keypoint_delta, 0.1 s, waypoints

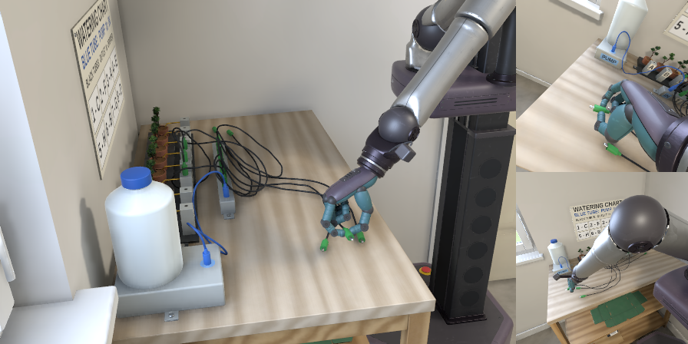R 143 584 881, 0 95 -31, -99 -4 -13, 1, tips 17 35 106, 20 57 108, 6 44 62, -10 41 56, -22 42 50. Base. Camera 1493, -2 44 90, 100 5 0

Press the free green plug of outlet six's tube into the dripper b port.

R431446532456509563470505551t501507495i500491495m500501500r499501499l500500501 B500500500
